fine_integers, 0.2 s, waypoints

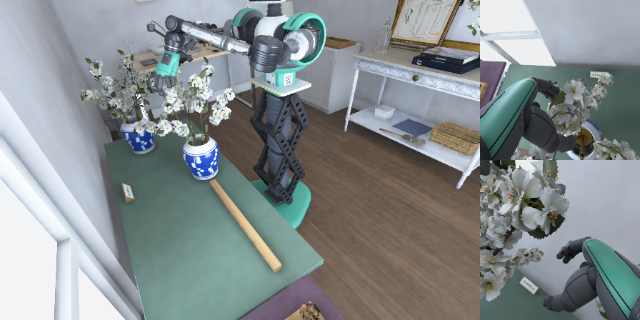R 551 -161 1176, 41 31 -86, 85 23 48, 68, tips 15 5 124, 23 88 126, 6 88 126, -10 40 66, -21 39 59. L 556 41 1260, -9 -37 -92, -81 -51 29, 68, tips 15 -6 124, 24 -88 125, 6 -88 125, -10 -40 67, -21 -39 60. Base. Camera 786 1019 1591, -37 -71 -60, -85 52 -9
55131,-16089,117603,16975,23383,7545,6800,1472,532,12445,2344,8829,12563,634,8837,12553,-976,4037,6621,-2139,3903,5933,55634,4119,126001,24344,-12907,1362,6783,1526,-554,12406,2379,-8827,12539,636,-8847,12524,-975,-4011,6655,-2148,-3879,6000,0,0,0

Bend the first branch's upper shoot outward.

55133,-16026,117613,16969,23383,7538,6816,1488,485,12442,2340,8826,12565,635,8868,12579,-978,4041,6636,-2123,3904,5918,56339,4679,125931,22259,-14574,898,6744,1535,-533,12405,2386,-8775,12539,638,-8850,12491,-982,-4095,6606,-2169,-3900,5939,-12,-7,-3
